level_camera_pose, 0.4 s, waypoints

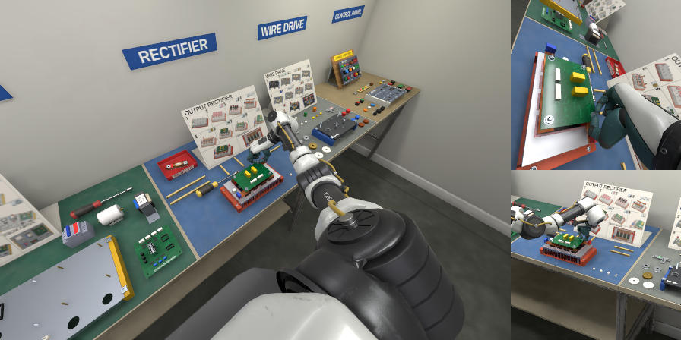R 8 616 599, -8 100 -1, -99 -8 -11, 1, tips 18 34 106, 19 57 108, 6 44 72, -10 40 64, -21 39 57. Base. Head -40 48. Camera 698, 0 74 67, 100 0 0
R502654400492600499401492489001t500500500i500500500m500500500r500500500l500500500 B500500500 E500500

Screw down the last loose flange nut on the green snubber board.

R503654400493600504410492543000t500507497i501493496m500500497r500501496l500501497
